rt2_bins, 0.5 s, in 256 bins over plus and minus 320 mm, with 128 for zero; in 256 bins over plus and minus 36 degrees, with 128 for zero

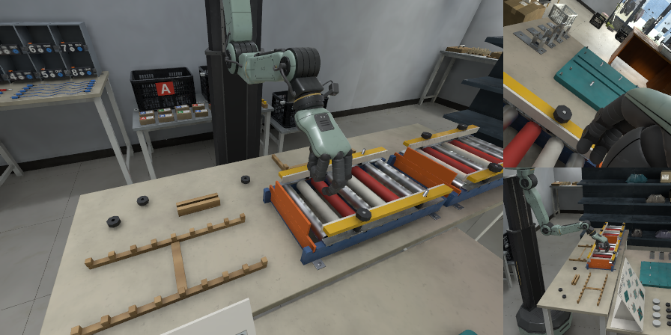R 602 252 153, 3 2 -100, 92 38 3, 41, tips 19 26 149, 31 86 149, 8 86 150, -14 48 79. Base. Camera 1017 83 487, -81 0 -59, -1 100 2

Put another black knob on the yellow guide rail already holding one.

0 92 86 120 129 124 209 163 128 128 128 128 128 128 128 128 128 128 128 128 128 128 128
